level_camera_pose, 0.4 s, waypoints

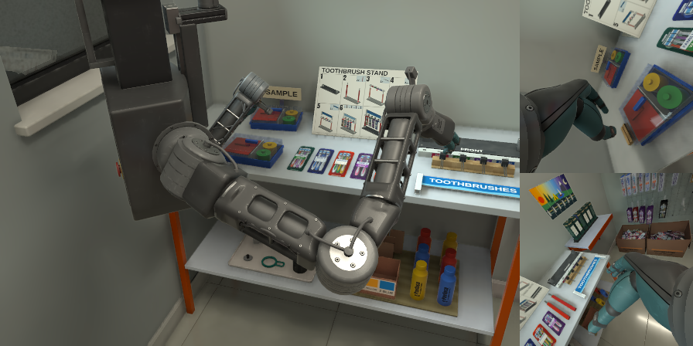R 362 529 1049, -8 65 76, 95 27 -13, 96, tips 15 -12 123, 21 106 124, 4 106 125, -13 107 122. L -100 700 1578, -53 81 24, -38 2 -92, 17, tips 15 -24 125, 15 -70 125, 6 -43 74, -10 -40 66. Base. Camera 871, -3 51 86, 100 6 0
R591632512492565576595527487096t500500500i500500500m500500500r500500500 L475675644447581524462502408017t500500500i500500500m500500500r500500500 B500500500

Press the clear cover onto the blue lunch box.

R590632512 L476675645447581524462502408017i500501500
